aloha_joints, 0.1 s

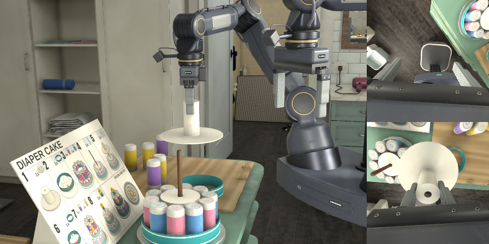R joints 36 20 56 92 -35 86 61, 436 -240 306, 0 0 -100, -58 -81 0, 43. L joints -23 13 -1 85 -18 90 24, 416 161 375, 0 0 -100, 0 -100 0, 110. Torso joints 576. Base. Camera 1102 884 576, -48 -85 -23, -87 50 -2
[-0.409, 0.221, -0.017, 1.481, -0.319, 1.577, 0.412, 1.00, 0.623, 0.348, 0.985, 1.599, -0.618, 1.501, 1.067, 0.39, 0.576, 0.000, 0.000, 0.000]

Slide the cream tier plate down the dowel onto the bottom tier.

[-0.409, 0.221, -0.017, 1.481, -0.319, 1.578, 0.412, 1.00, 0.426, 0.483, 0.959, 1.437, -0.693, 1.600, 1.107, 0.30, 0.576, 0.000, 0.000, 0.000]
